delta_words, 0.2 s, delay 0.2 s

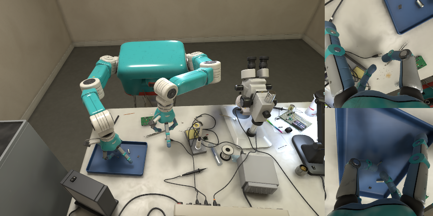R -231 733 459, 1 100 0, 51 -1 86, 11, tips 0 -13 111, 89 0 114, 0 12 111, -90 0 114. L -11 665 526, -5 99 -13, -98 -8 -19, 21, tips 0 17 111, 97 0 108, 0 -17 111, -96 0 108. Camera 760, -2 71 71, 100 3 0

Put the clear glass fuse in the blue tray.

R left 19 up 54 away 44 cw 5 open 10t500496500i506500495m500506500r494500495 L right 0 close 1t500500500i500500500m500500500r500500500
